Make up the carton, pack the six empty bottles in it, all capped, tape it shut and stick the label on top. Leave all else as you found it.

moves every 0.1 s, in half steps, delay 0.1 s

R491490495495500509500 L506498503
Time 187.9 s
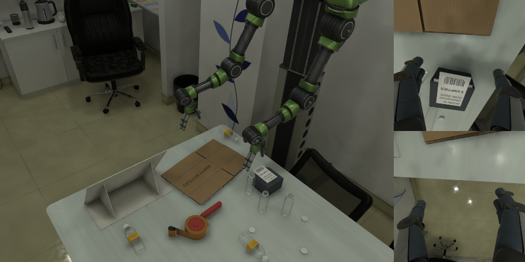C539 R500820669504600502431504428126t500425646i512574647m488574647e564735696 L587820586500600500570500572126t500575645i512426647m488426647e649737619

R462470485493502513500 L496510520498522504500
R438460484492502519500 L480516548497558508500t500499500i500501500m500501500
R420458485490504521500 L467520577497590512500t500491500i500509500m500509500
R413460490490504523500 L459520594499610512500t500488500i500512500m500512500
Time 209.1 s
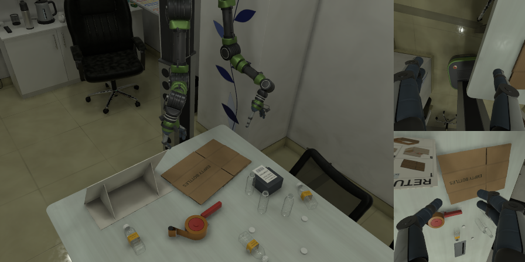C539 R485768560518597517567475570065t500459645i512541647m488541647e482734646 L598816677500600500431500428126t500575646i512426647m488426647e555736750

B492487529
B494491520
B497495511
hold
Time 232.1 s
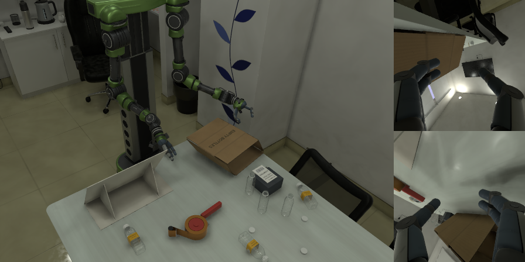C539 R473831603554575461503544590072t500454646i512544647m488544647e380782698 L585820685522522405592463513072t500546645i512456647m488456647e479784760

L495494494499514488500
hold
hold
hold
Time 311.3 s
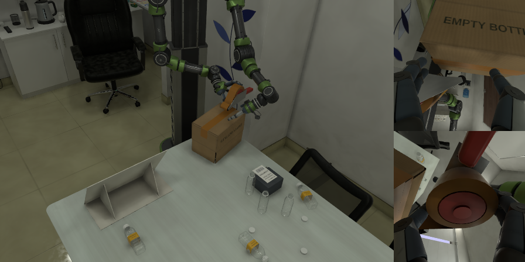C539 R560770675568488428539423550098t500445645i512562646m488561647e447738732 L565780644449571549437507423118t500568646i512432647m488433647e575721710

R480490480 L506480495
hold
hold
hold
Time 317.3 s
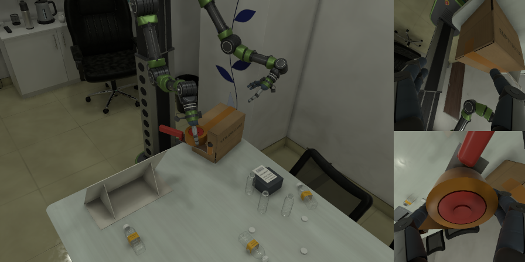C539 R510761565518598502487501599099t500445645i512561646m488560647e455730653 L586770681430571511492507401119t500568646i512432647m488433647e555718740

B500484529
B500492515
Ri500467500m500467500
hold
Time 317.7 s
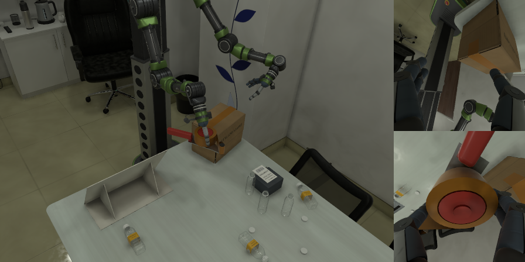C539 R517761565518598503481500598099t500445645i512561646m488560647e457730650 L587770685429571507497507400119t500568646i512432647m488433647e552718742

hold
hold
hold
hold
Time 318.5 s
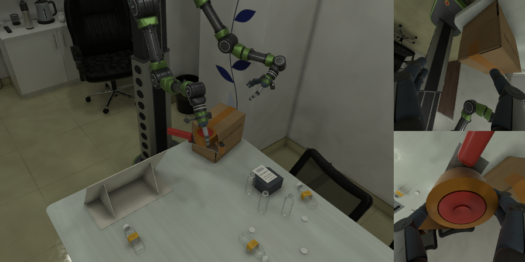C539 R517763565518598503481501598099t500445645i512561646m488560647e457732650 L587772685429571507497507400119t500568646i512432647m488433647e552720742

R498556504e502552498 L498560502e506548495
R498560502e502554498 L498564502e506550495
R498558502e502554498 L498560502e506550495
R498552502e502554498 L498554502e504550498
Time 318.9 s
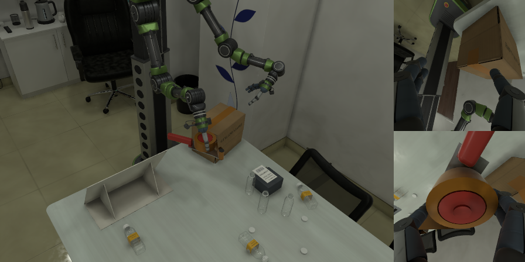C539 R517773565518598503481500598099t500445645i512561646m488560647e457740651 L587782685429570507497507400119t500568646i512432647m488433647e552729742

R498550502e504552496 L498552502e504550498
R498548502e504552496 L498552504e504550498
R498550502e504552496 L498554504e504550498
R498548502e504552496 L498552502e504550498
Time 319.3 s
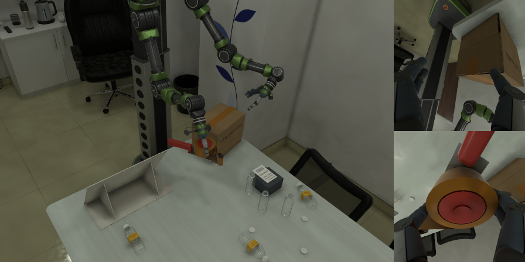C539 R517783565518598503481501598099t500445645i512561646m488560647e457749651 L587792685429570507497507400119t500568646i512432647m488433647e552737742

R498548502e504552496 L498552502e504550498
R498548502e504552496 L498550502e504550498
R498544502e504552496 L498546502e504552498
R498534502e505550493 L498536502e502550498
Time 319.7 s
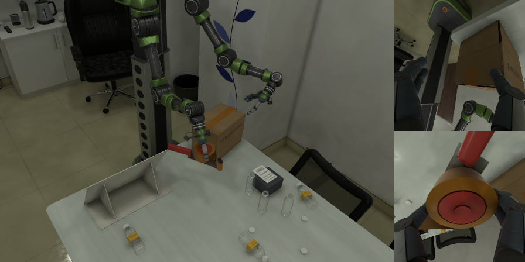C539 R517791565518598503481501598099t500445645i512561646m488560647e457758651 L587800685429570507497507400119t500568646i512432647m488433647e552746742

L498522502
hold
hold
hold
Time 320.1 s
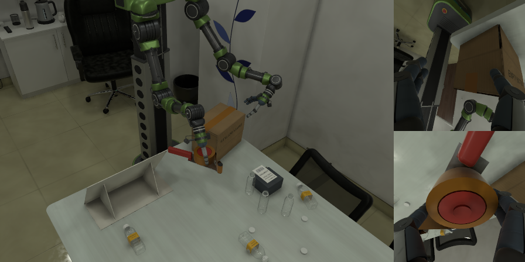C539 R517793565518598503481501598099t500445645i512561646m488560647e457762650 L587802685429570507497507400119t500568646i512432647m488433647e552751742

R498542498500500502500
R497586494502500502500
R497626494502500504500
R498636496
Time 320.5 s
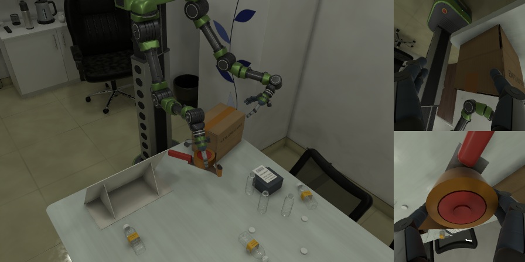C539 R517803564518598504481499598099t500445645i512561646m488560647e456762651 L587802685429570507497507400119t500568646i512432647m488433647e552751742

R496638500
R494632503500498500500
R494616503
R496596502
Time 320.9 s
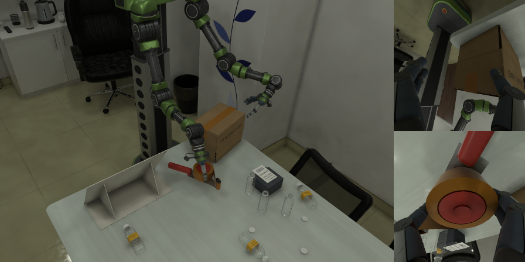C539 R516826564517598505481498598099t500445645i512561646m488560647e456763651 L587802685429571507497507400119t500568646i512432647m488433647e552751742

R498572502498500500500
R498552504
R498532504
R498518502
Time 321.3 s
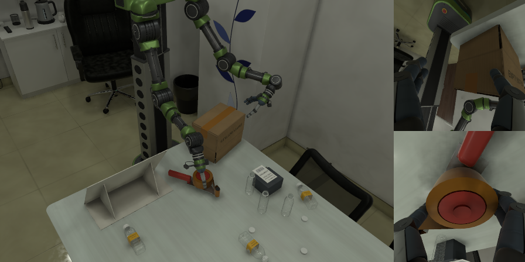C539 R516836564517598504480499598099t500445645i512561646m488560647e457762650 L587802685429570507497507400119t500568646i512432647m488433647e552751742

R498508502
R498504500t500528499i500475502m500475501
Rt500510500i500492501m500492501
Rt500499500i500501500m500501500
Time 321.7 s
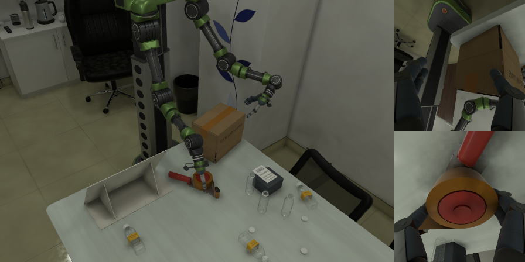C539 R516838564517598504481499598101t500444644i512562646m488562646e457762649 L587802685429570507497507400119t500568646i512432647m488433647e552751742

Rt500498500i500502500m500502500
Rt500497500i500503500m500503500
Rt500496500i500504500m500504500
Rt500486500i500510500m500511500
Rt500487501i500506501m500508501
Rt500492501i500501501m500502500
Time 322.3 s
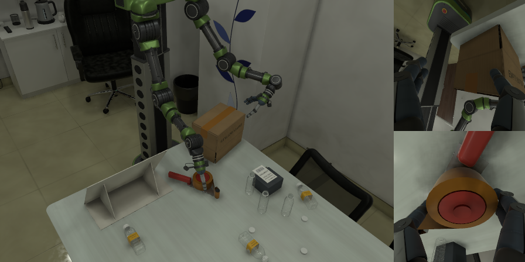C539 R516838564517598504481499598120t500434645i512571646m488571646e457762649 L587802685429570507497507400119t500568646i512432647m488433647e552751742

Rm500497500
hold
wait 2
R500480500t500499500i500501500m500501500
R500458500498500498500
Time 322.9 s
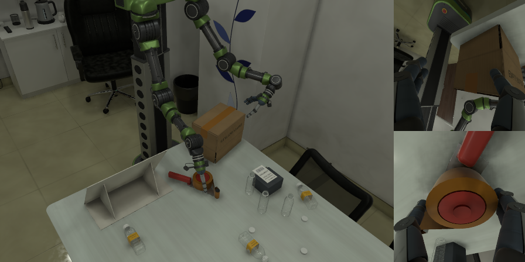C539 R516838564517599504481499598124t500429646i512570647m488570647e457762649 L587802685429570507497507400119t500568646i512432647m488433647e552751742

R500428500
R498406502
R498390502500500500500
R500386502498502500500 L500500502500506496500
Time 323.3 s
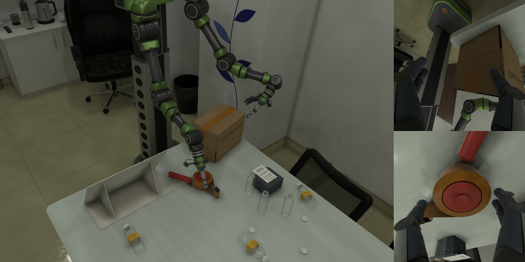C539 R516827564517598503481500598126t500428646i512571647m488571647e455763652 L587802685429570507497507400119t500568646i512432647m488433647e552751742

R512416497486506501500 L512516495493532472500
R524454494474512500500 L525532490487566445500
R531484489463514495500 L535544491485592429500
R531492487459512492500t500504500i500496500m500496500 L540546494487604427500t500496500i500504500m500503500
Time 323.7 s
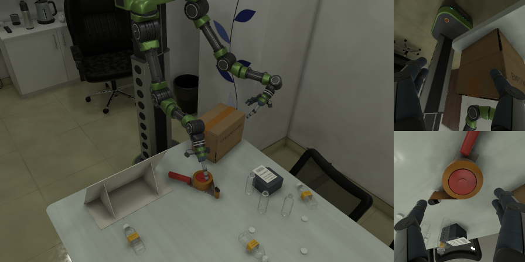C539 R518814563517598494485509598126t500428646i512571647m488571647e456764655 L590806684445582517478505403119t500568646i512432647m488432647e551750738

R527492489457506486500t500512500i500488500m500488500 L540544502492608434500t500488500i500512500m500511500
R525490492458498484500i500488500m500488500 L537542507496612440500
R522490498462492481500t500511500i500489500m500489500 L537538509501614446500t500489500i500511500m500510500
R520490502464488479500t500511500i500489500m500489500 L535534509503614449500t500489500i500511500m500510500
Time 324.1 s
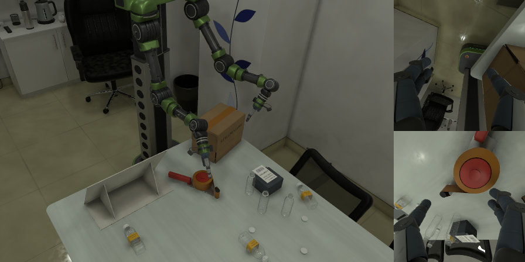C539 R524813560525592469489534593101t500440646i512558647m488558647e453766661 L598814685500595532426521437095t500556646i512444647m488443647e545752734

R515492507468484479500t500511500i500488500m500488500 L535528507508616453500t500489500i500511500m500511500
R513494509470482479500t500511500i500489500m500489500 L531524505508612457500t500496500i500504500m500510500
R507494509479486486500t500504500i500497500m500497500 L518516502507584471500t500496500i500504500m500504500
Rt500516499i500488500m500488500 L508508501504548484500t500499500i500501500m500499500
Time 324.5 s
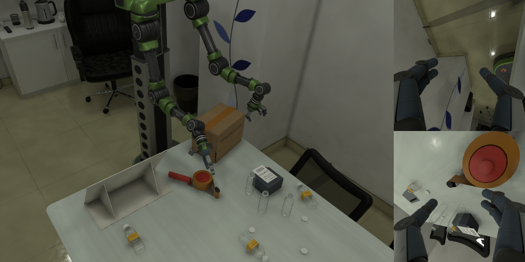C539 R526812560537582457486551585077t500452646i512547647m488546647e448768666 L604819685540589522410543489077t500548646i512453647m488454647e537757736

R500498504496496496500t500503500i500497500m500497500 Lt500495500i500504500m500501500
Rt500516498i500487499m500487499 Lt500499500i500502500
Rt500495500i500503500m500503500 Lt500497500i500503500m500503500
Lt500501500i500501500m500501500
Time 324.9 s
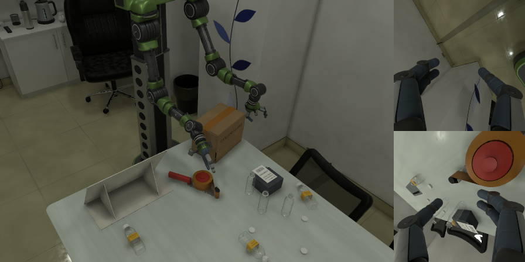C539 R527812561539581456485553584058t500463645i512538647m488538646e448768667 L605819685544588520411546497072t500545646i512456647m488455647e535757736

Rm500507500
R498496502 Li500499500
R498496502
R498496502 L500498502
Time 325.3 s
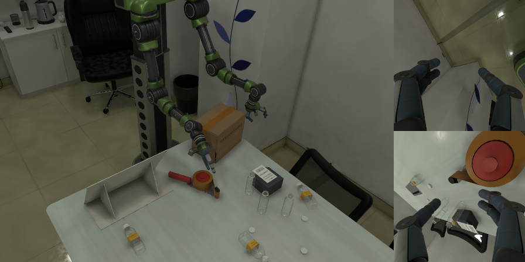C539 R527812561539581456485553584072t500455646i512544647m488544647e448768667 L605819685544587520411546497072t500545646i512456647m488455647e535757736

R498496502
hold
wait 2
L499498506511532489500
L501498510522564478500
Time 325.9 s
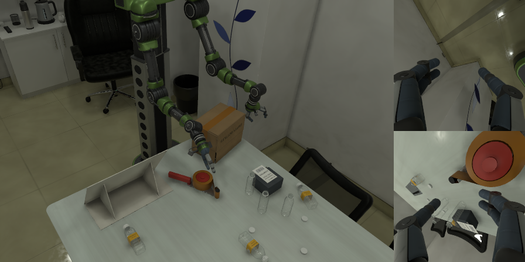C539 R527811561539581456485553584072t500455646i512544647m488544647e448768667 L605819685544587520411546497073t500545646i512456647m488455647e535758737

L499492514533590469500
L498484518539598466500
L494474519543598468500
L492470521546598472500
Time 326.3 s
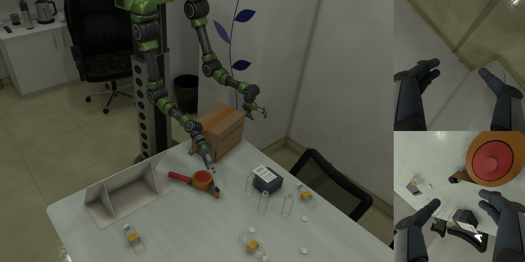C539 R527812561539581456485553584072t500455646i512544647m488544647e448768667 L606817687565576508430555545073t500545646i512456647m488455647e525763742

L490468521548598473500
L488470521548598475500
L484472522550600477500
L480472524554600477500
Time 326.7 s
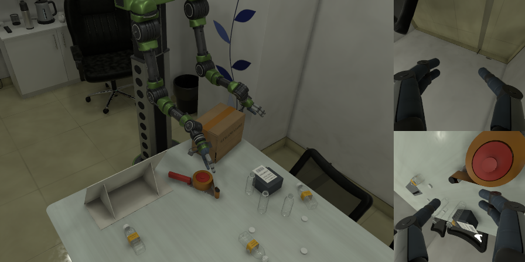C539 R527812561539581456485553584072t500455646i512544647m488544647e448768667 L605812689574566487474546585073t500545646i512456647m488455647e515768753

L478474526556602477500
L476476526558602475500
L478476526560600470500
L478476524559598466500
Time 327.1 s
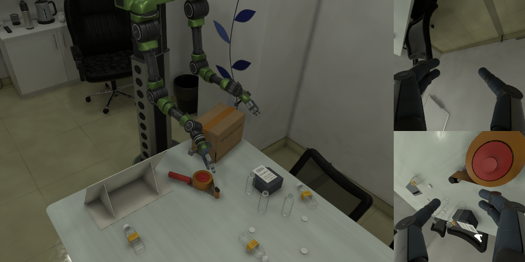C539 R527811561539581456485553584072t500455646i512544647m488544647e448768667 L601808693567564463538512592073t500545646i512456647m488455647e505770766

L480476520555594463500
L479476514550592459500
L478476506540588456500
L478478498532582455500
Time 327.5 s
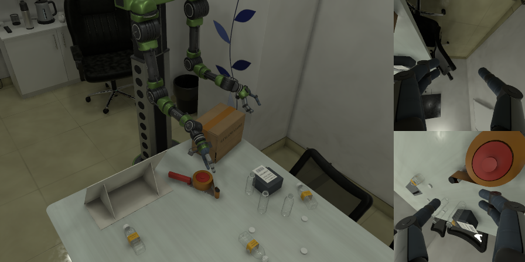C539 R527811561539581456485553584072t500455646i512544647m488544647e448768667 L598804695558564449577476559073t500545646i512456647m488455647e495770778

L482484496519558468500
L487492495510534481500
hold
L498498500
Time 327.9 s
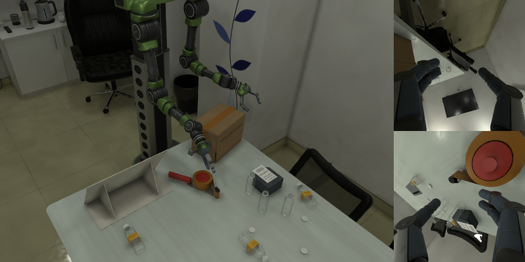C539 R527811561539581456485553584072t500455646i512544647m488544647e448768667 L596802694553561441585461535073t500545646i512456647m488455647e490769782

hold
hold
hold
L498498498498504498500
L497500492498510496500
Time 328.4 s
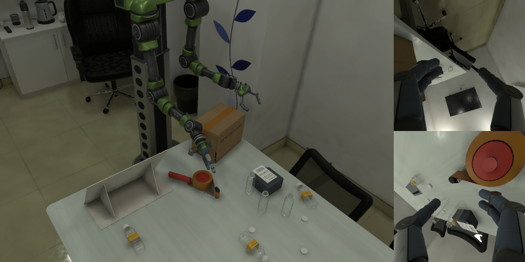C539 R527811561539581456485553584072t500455646i512544647m488544647e448768667 L596802694552560440585460534073t500545646i512456647m488455647e490769782

L497502488499520492500
L492502483499530488500
L486502479499538484500
L480502478496544482500
